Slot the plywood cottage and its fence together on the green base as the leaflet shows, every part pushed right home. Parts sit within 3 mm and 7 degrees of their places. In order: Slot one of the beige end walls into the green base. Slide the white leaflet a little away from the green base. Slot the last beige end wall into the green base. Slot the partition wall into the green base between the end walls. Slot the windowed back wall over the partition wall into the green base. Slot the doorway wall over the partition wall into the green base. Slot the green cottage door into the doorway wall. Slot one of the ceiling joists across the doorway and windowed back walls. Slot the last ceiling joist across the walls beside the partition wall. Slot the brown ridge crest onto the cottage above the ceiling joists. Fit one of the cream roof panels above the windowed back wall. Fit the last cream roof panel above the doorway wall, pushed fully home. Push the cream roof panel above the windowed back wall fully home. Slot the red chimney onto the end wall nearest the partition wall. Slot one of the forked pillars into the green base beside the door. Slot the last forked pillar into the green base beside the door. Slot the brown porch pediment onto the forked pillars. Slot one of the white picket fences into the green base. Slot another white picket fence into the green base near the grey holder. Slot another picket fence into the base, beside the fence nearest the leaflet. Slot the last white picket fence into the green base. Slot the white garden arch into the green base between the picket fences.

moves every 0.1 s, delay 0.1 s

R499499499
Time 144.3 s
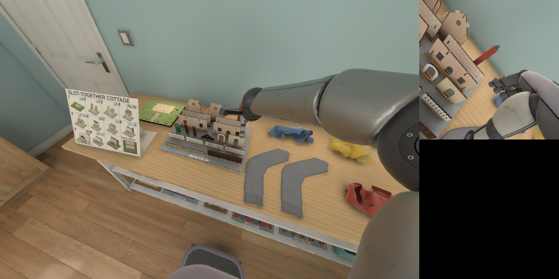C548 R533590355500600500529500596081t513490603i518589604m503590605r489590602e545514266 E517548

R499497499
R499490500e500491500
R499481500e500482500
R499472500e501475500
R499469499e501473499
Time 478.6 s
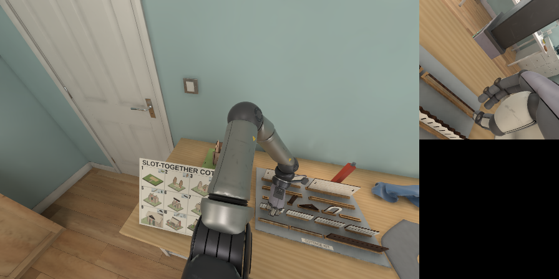C540 R564644314495600502463501407009t513530603i520551604m505552604r492534554e522545331 E425540

R507519484498489495500t499495501i500502501m500502501r500500501
R504517490t500497501
hold
R500505498
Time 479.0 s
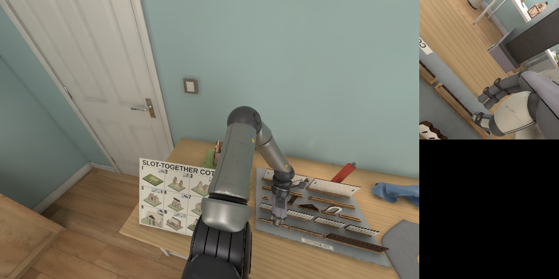C540 R567650309500600500475500403014t513526604i520552605m505553605r492534555e523549332 E425540

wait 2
R499499499
hold
R499503499
R498509499
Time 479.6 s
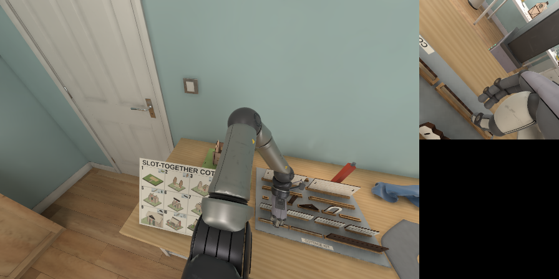C540 R568651309501600500474500403015t513525604i520553605m505553605r492534555e523550333 E425540

R498513499
R499515500500500501500t500502500i500498500m500499500
R500513500t500505500i500495500m500495500
R499511500
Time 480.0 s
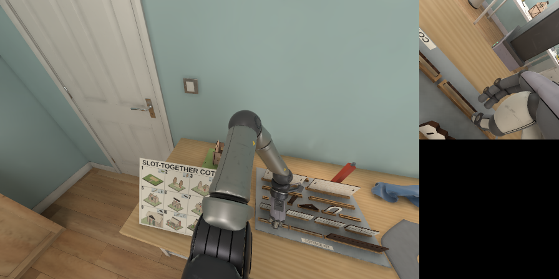C540 R567655309500600500474500403015t513525604i520552605m505553605r492534555e524553333 E425540

R499507499t500505500i500495500m500495500
Rt500504500i500495500m500495500
Rt500504500i500495500m500495500
Rt500504500i500495500m500495500
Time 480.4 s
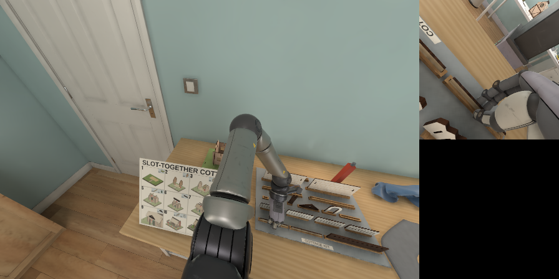C540 R567658308500600500474500403004t513531604i520547606m505547605r492534555e525556334 E425540

Rt500502499i500498499m500500499
Rt501509497i499496498m500498498r500500499
Rt502515494i498493496m499495496r500500497
Rt502518493i498492496m499493497
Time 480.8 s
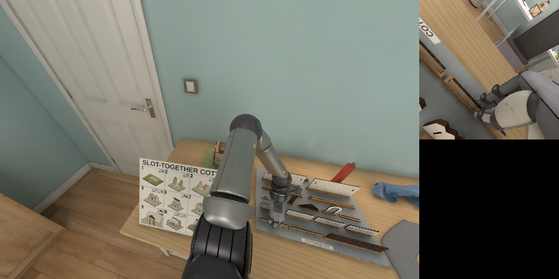C540 R567658309500600500474500403001t513531605i520544606m505546605r492534555e525556334 E425540

Rt502518493i497491496m499492497
Ri497489496r500500498
R499497500t502516494r500500498
R499492500r500500498
